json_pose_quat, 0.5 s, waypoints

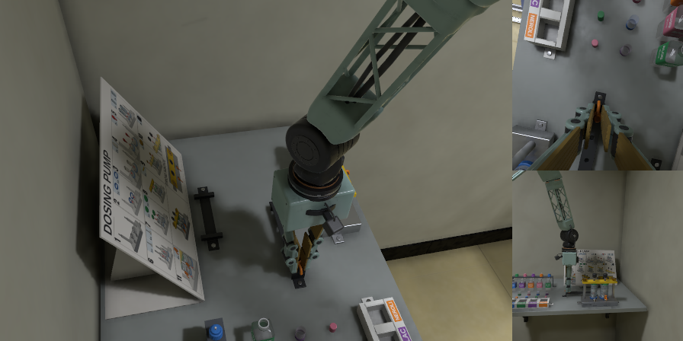R 427 -541 54, 1 0 -100, 100 7 1, 14. Base. Camera 658 -42 885, -18 -66 -73, -98 22 4
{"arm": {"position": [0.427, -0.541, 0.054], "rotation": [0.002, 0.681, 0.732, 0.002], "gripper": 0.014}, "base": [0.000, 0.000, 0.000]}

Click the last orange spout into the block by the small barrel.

{"arm": {"position": [0.424, -0.543, 0.076], "rotation": [0.002, 0.675, 0.738, 0.002], "gripper": 0.008}}
